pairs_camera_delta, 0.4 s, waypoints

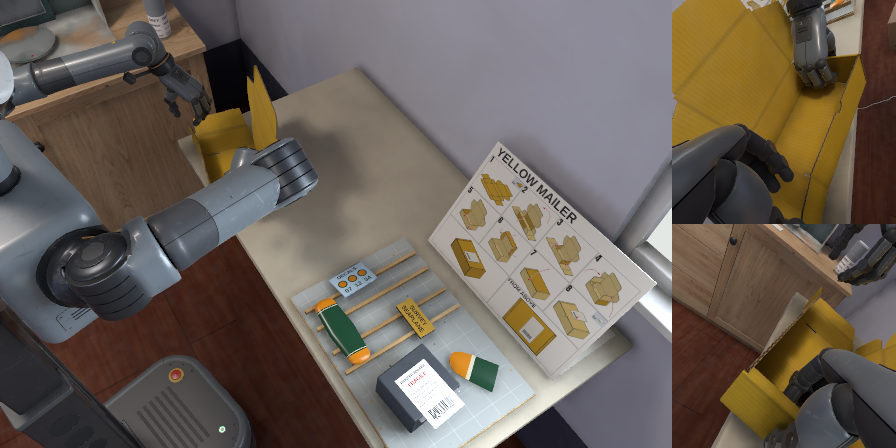R -236 -53 1442, 5 68 73, -42 -65 64, 3, tips 17 29 125, 24 48 116, 6 48 114, -13 45 108. L -385 -279 1493, -15 55 82, -96 -28 1, 36, tips 16 -21 123, 26 -73 125, 6 -73 124, -15 -73 121. Base. Camera 2019, 0 -59 -81

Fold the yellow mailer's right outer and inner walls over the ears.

R: position x=+66 y=+34 z=-25 rotation rx=+0.4 ry=-5.7 rz=-7.6 grip=-2 thumb thumb_x=+4 thumb_y=+33 thumb_z=-12 index index_x=-1 index_y=-8 index_z=-4 middle middle_x=+0 middle_y=-7 middle_z=-5 ring ring_x=+0 ring_y=-7 ring_z=-5 | L: position x=-18 y=+65 z=-31 rotation rx=-0.8 ry=-1.1 rz=-4.6 grip=-1 thumb thumb_x=+0 thumb_y=-1 thumb_z=+0 index index_x=+0 index_y=+0 index_z=+0 middle middle_x=+0 middle_y=+1 middle_z=+0 ring ring_x=+0 ring_y=+0 ring_z=+0 | base forward=+0 left=+0 turn_left=+0.0
